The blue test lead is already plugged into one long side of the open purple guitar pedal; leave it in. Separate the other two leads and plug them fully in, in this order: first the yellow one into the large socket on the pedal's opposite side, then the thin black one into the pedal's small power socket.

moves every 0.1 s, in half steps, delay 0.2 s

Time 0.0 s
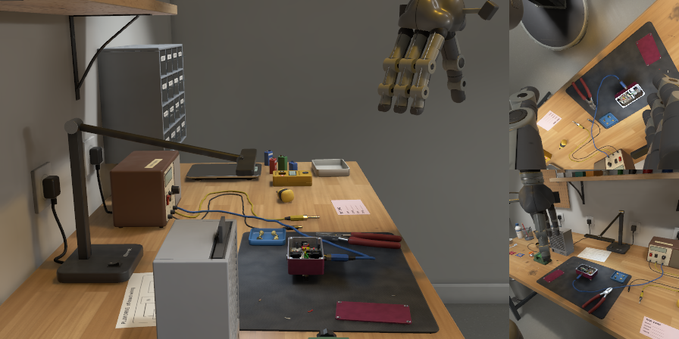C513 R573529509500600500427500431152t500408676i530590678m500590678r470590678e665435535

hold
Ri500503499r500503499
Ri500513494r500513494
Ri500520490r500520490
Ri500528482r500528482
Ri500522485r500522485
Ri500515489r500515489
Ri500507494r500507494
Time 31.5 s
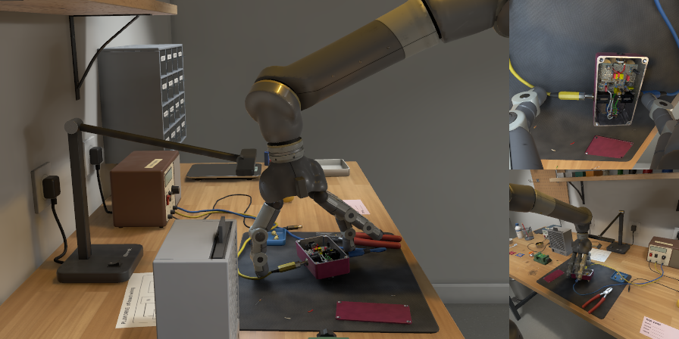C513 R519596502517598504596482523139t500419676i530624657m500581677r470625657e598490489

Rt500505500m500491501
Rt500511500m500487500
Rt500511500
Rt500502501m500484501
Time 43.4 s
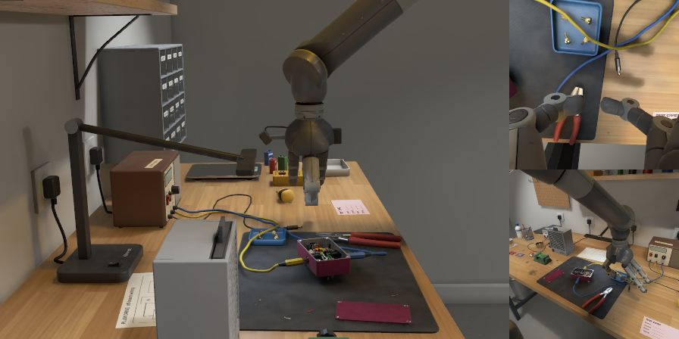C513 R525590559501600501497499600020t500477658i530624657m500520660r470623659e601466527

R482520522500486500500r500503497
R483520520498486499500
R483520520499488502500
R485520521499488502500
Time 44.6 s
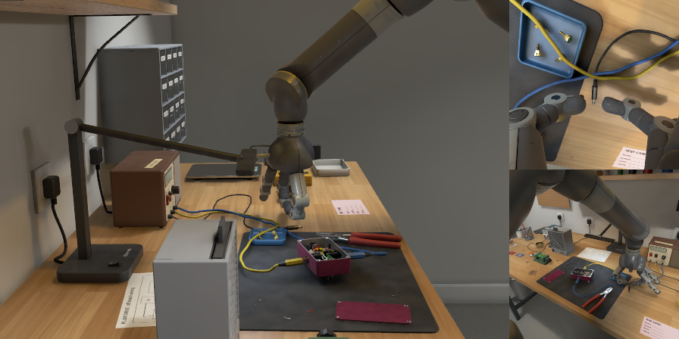C513 R517600568500600500476500597020t500477658i530625657m500521660r470622659e592476537

hold
hold
hold
R498510503500496500500t500501499i500499500m500498499r500502498
R496520507500490500500t500503499i500496504m500494498r500499500
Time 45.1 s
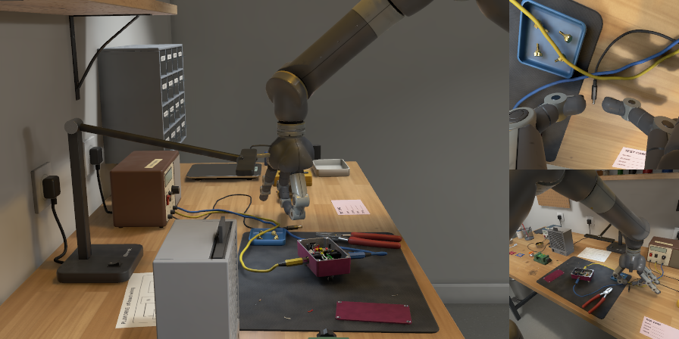C513 R517600568500600500476500597020t500477658i530625657m500521660r470622659e592475537

R496524507500488500500t500501499i500500501m500498499r500502498
R498522503500490500500t500504499i500496503m500495498r500501499
R499516502t500500501i500502498m500502501
R499512502t500500501r500505496
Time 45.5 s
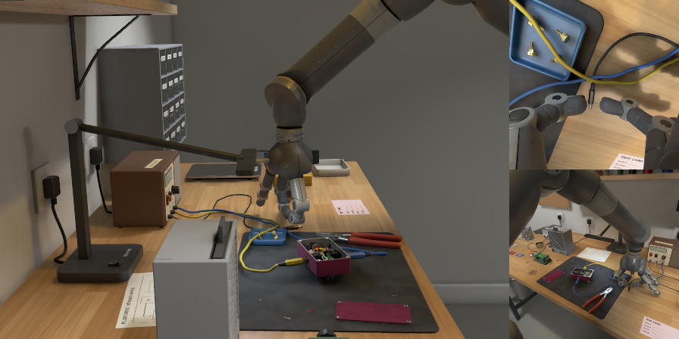C513 R516604569500600500469500595015t500479657i530623659m500517659r470619662e590478538

R501510503
hold
R501504503r500504496
R500502504
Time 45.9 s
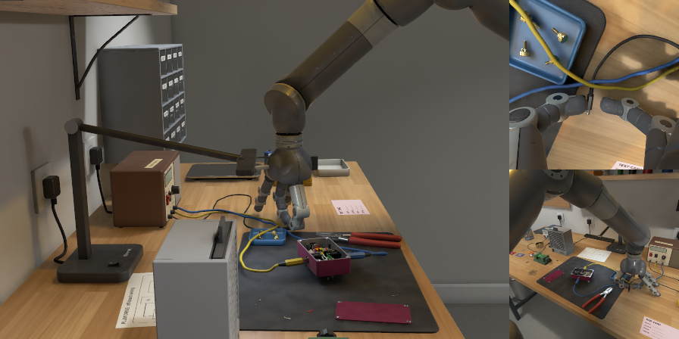C513 R516606570500600500468500595016t500479658i530624657m500519660r470622660e590479539

R499502506r500503497
R499500506r500504496
R500500504r500503497
Rr500505496
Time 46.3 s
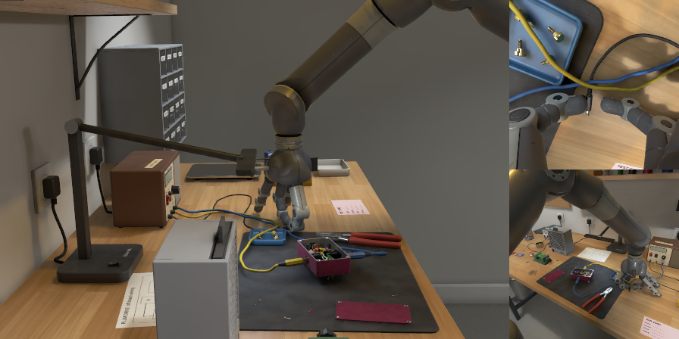C513 R516607571500600500468500595016t500479658i530625657m500519660r470621660e589480539

R500502500
R500504500r500504496
Rr500501499
R500502500
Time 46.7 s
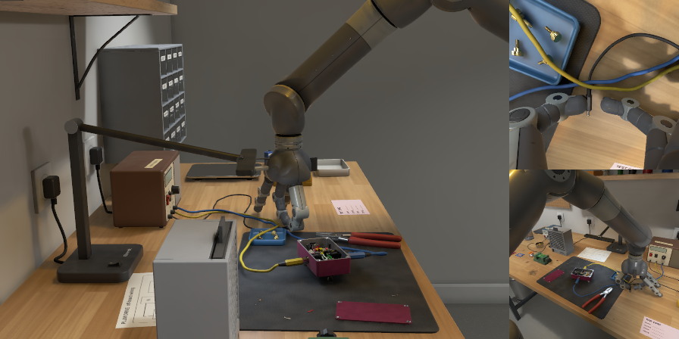C513 R516607571500600500468500595016t500479658i530625657m500519660r470625657e589480540

hold
hold
hold
Rm500495500
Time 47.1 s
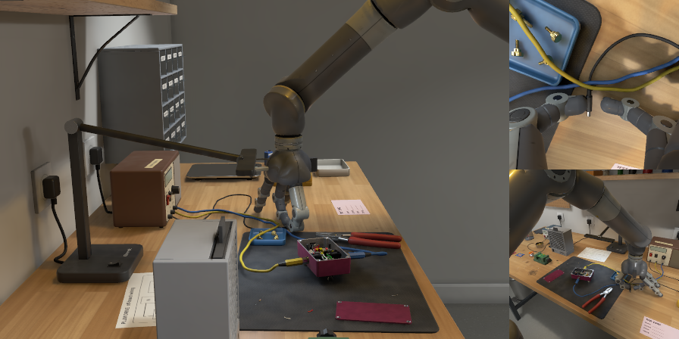C513 R516607571500600500468500595016t500479657i530625657m500519660r470625656e589480539

hold
hold
Rm500495500
Rm500495500
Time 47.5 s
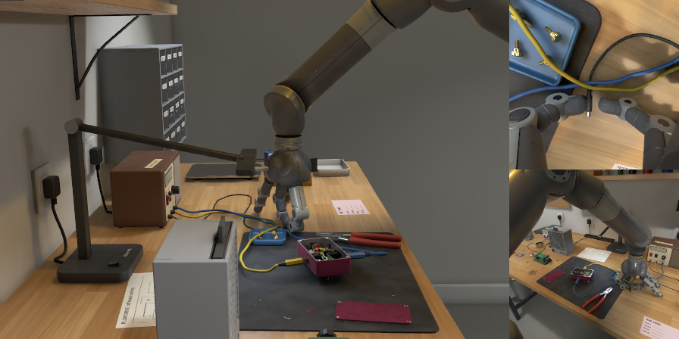C513 R516607571500600500468500595012t500479657i530625657m500514660r470625657e589480539

hold
Rm500495500
Rt500501500i500499501m500499499r500499501
Rt500503499i500494505m500497498r500495505
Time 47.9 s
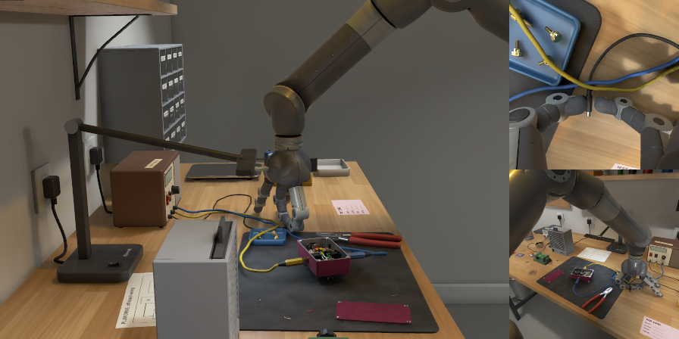C513 R516607571500600500468500595007t500479657i530625657m500509660r470625657e589480539

Ri500493506r500493506
Rt500504499i500492506m500497498r500492507
Ri500492506m500497499r500492506
R501502498i500492506r500494505
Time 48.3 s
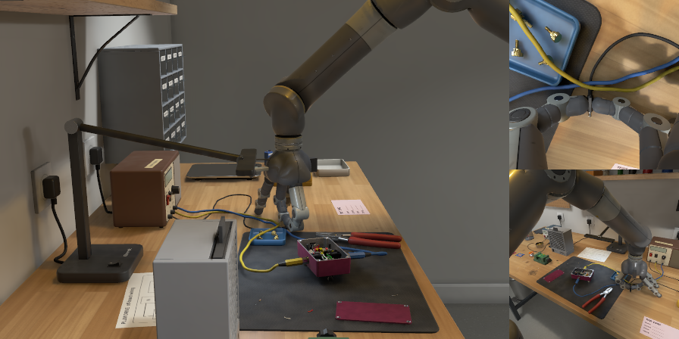C513 R516607571500600500468500595002t500482657i530618662m500507658r470618663e589480539

Rt500503499i500492506r500494505
Ri500492505m500496499r500493505
Ri500492505r500495504
Rt500503499i500492505r500496503
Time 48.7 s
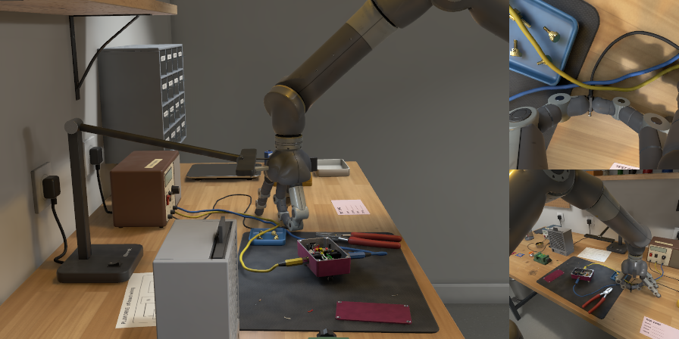C513 R516607571500600501468499595002t500482657i530614665m500507659r470615665e589480539

Rt500504499i500492505m500495498
hold
hold
R502500497i500492505m500495497
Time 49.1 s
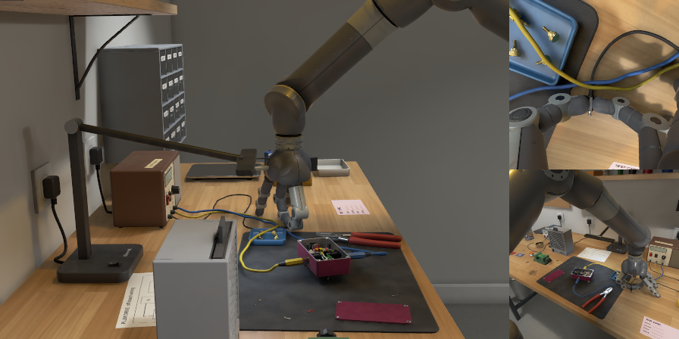C513 R516607571499600502468498595002t500482658i530611667m500507660r470613667e589480539

R502494497
R502488497i500492505
R501482498i500492505
R500478500
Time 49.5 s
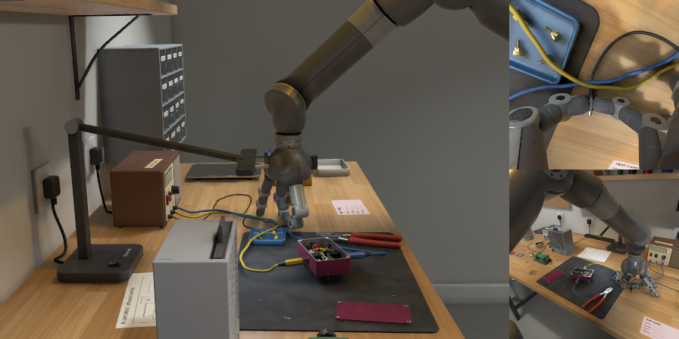C513 R516605571500600501468499595002t500482658i530605671m500507660r470611669e590479539

R500476500
R500484500
R500494500
hold
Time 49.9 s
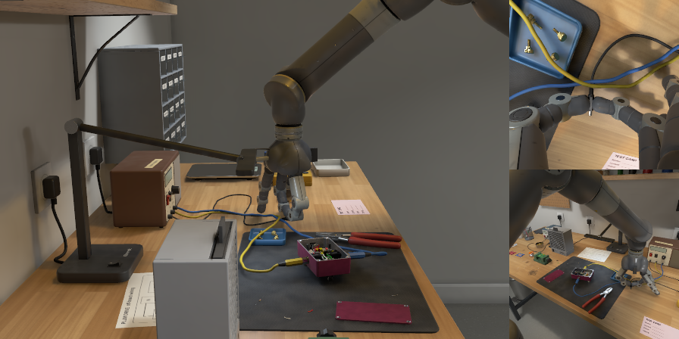C513 R516601571500600500468500595002t500482658i530601674m500507660r470610669e591477539

hold
R500492496500504500500t500505498i500501499m500492495r500501499
R500484493502510501500t500510495i500504498m500484490r500503498
R498472487503516499500t500513493i500503498m500481487r500503498
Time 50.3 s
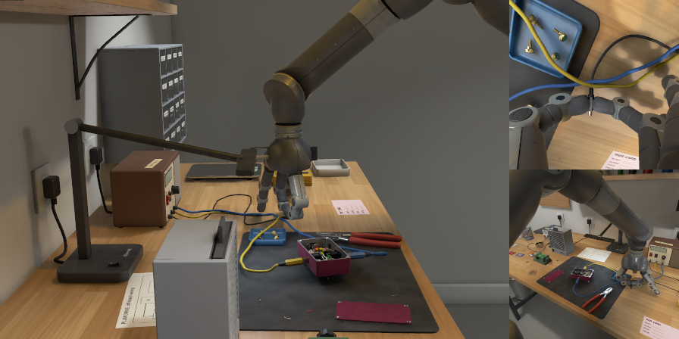C513 R516600570500600500470500596001t500483658i530601674m500507660r470609669e592477539

R500462481503524499500t500514492i500501499m500479486r500503498
R501460475503532499500t500515492i500499500m500478485
R505464470503536499500t500515491m500478484
R507476469504538498500i500498501m500477483r500499500
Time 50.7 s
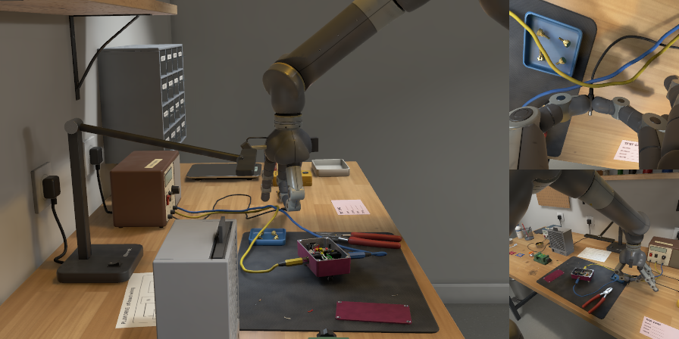C513 R516593567500600502487498599001t500483659i530602672m500507660r470612667e594473533

R507486469504538498500
R511496467504536498500t500516490i500498501m500476482r500499501
R511500467504536498500t500517489i500498501m500475481r500494504
R511500467504538498500
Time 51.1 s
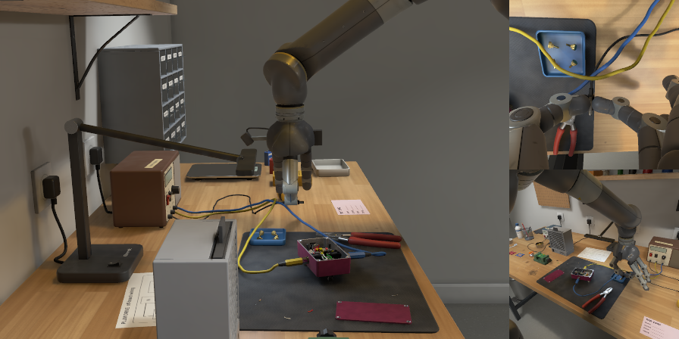C513 R518590560502600504516496599001t500483659i530601673m500507660r470611668e596472525

R511500467503538499500i500497502m500474480r500496502
R512500465503536499500t500518488i500497502r500498501
R513498468504536498500i500497502m500473479r500497501
R513500468504538498500i500497501r500495502
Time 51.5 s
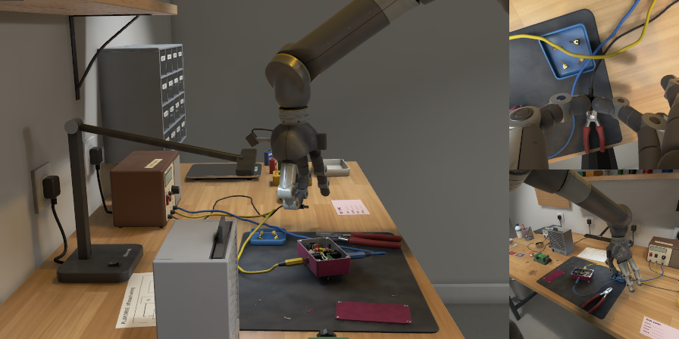C513 R521590551505600506546493588001t500483659i530598675m500507660r470605672e597472518

R511502467503536499500
R511502467504536498500t500519487r500494503
R511502467504538498500i500499500r500494503
R508506465506538499500
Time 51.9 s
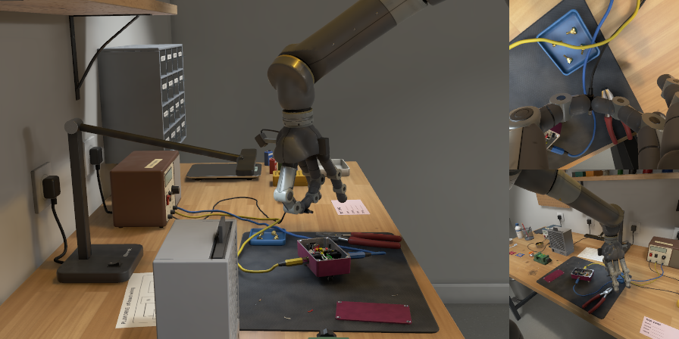C513 R523590544508599507570489571001t500483659i530595676m500507660r470599674e599473511

R506510464504536500500
R502514463503536499500
R499520464504536498500
R499524464504534498500
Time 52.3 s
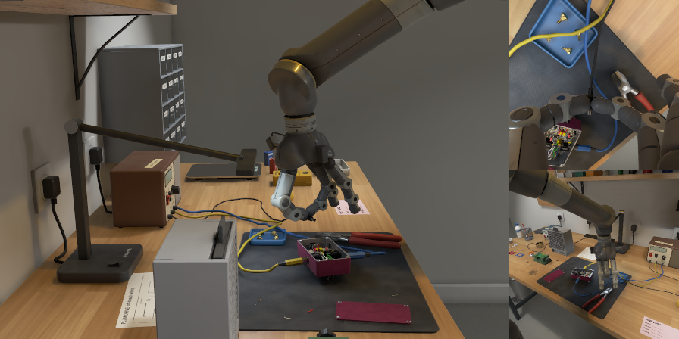C513 R524592537510599507585488551001t500483659i530594676m500507660r470595676e599477503

R499526467503530499500
R500522474502524501500
R498520480500518500500
R497514489500512500500
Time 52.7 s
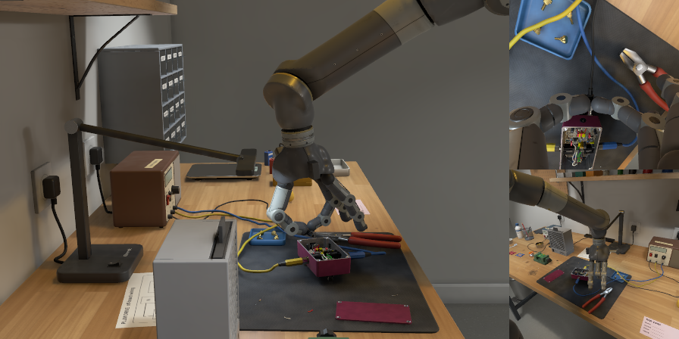C513 R524598529513599507595486528001t500483659i530594676m500507660r470595676e598482497

R500510496500506500500
R501504498
hold
hold
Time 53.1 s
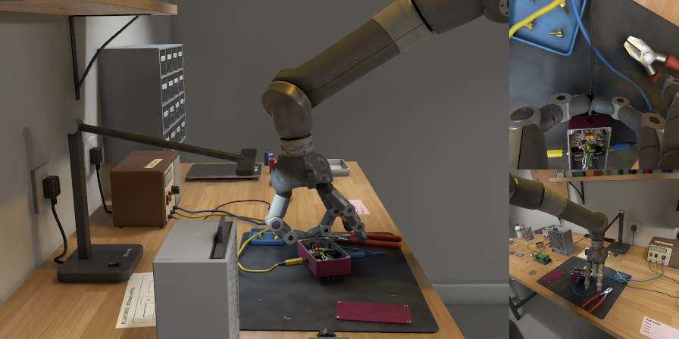C513 R524600528513599506596486524001t500483659i530594676m500507660r470595676e597485496

hold
R503498495494502499500
R504496490489502498500
R504496490
R504498490
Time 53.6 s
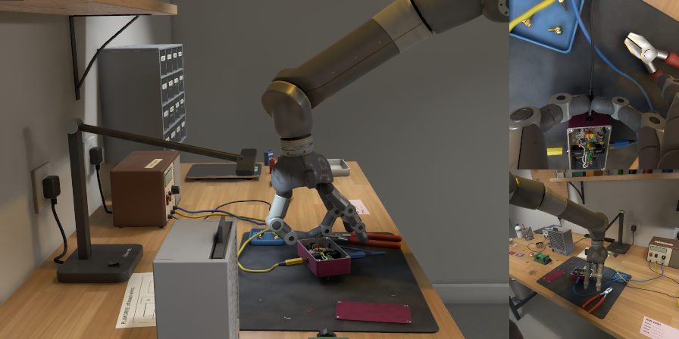C513 R524599527514599502596486524001t500483659i530594676m500507660r470595676e597484498

R502500489
R501502494502500501500
R501502494512500503500t500519486m500474480
R501506494520500505500
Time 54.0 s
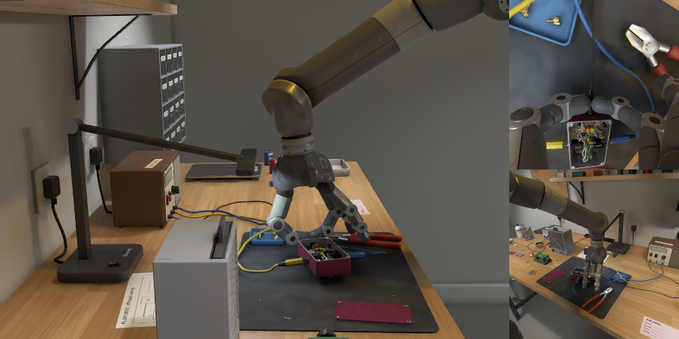C513 R524599526513599503596486524001t500483659i530594676m500507660r470595676e597483497

R503510492525498506500
R500510493523498505500
R500510493517500503500
R501508491
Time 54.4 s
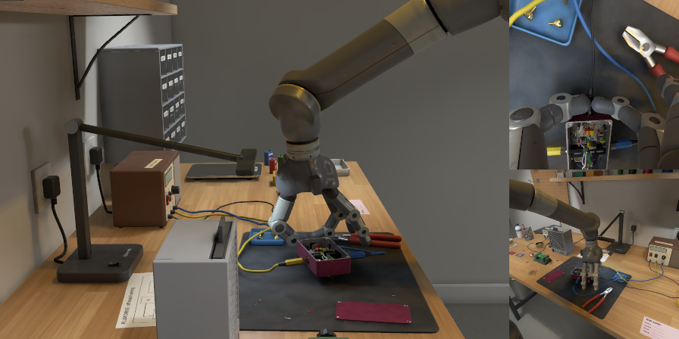C513 R525600525509598519597487522001t500483659i530594676m500507660r470595676e601486488

R501506491
R502506489e505510484
R503506488e505510484
R504506486e504504490
